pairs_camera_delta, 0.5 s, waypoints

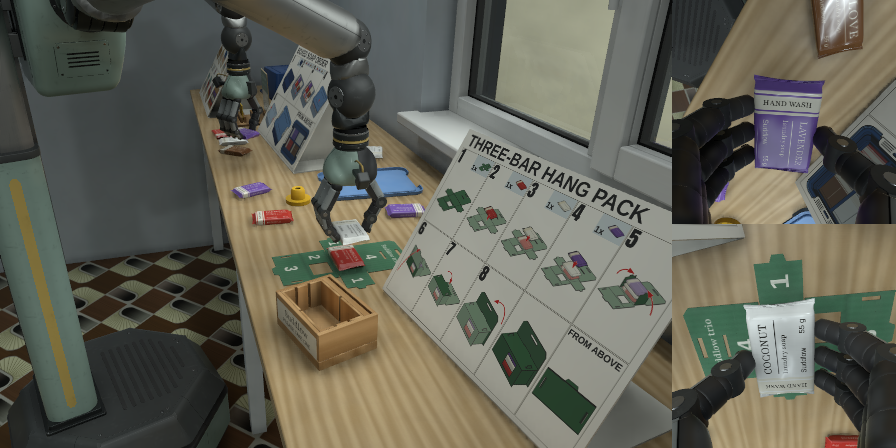R 24 3 1001, 0 91 42, -96 11 -25, 45, tips 0 -32 145, 23 31 146, 0 31 146, -23 31 146. L -248 -253 1511, 0 91 42, 66 -32 68, 45, tips 0 32 145, 23 -30 147, 0 -30 146, -23 -30 146. Base. Camera 515, 0 -90 -43

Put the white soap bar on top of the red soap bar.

R: position x=-6 y=+21 z=+31 rotation rx=+0.0 ry=-0.1 rz=-0.1 grip=-15 thumb thumb_x=+0 thumb_y=+14 thumb_z=-3 index index_x=+0 index_y=-8 index_z=-2 middle middle_x=+0 middle_y=-8 middle_z=-2 ring ring_x=+0 ring_y=-8 ring_z=-2 | L: position x=+0 y=+0 z=+0 grip=-15 thumb thumb_x=+0 thumb_y=-16 thumb_z=-4 index index_x=+0 index_y=+10 index_z=-2 middle middle_x=+0 middle_y=+9 middle_z=-2 ring ring_x=+0 ring_y=+9 ring_z=-2 | base forward=+0 left=+0 turn_left=+0.0
